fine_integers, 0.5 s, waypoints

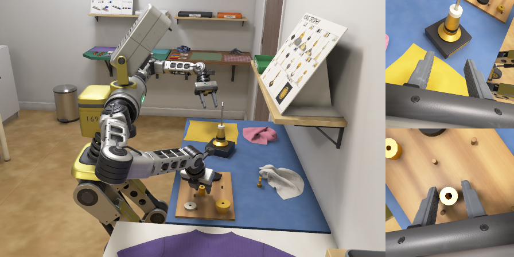R 350 -234 35, 22 45 -86, 90 -44 0, 36. L 400 274 174, 23 -73 -64, -96 -29 0, 47. Base. Camera 284 -1310 751, 2 91 -41, 100 -1 2
35002,-23431,3522,-23749,-14739,-6396,3607,40009,27374,17381,19842,-14675,9251,4694,0,0,0

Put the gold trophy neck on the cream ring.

35007,-23433,3516,-23750,-14740,-6398,2204,40009,27374,17381,19840,-14673,9255,4694,-4,-1,-1
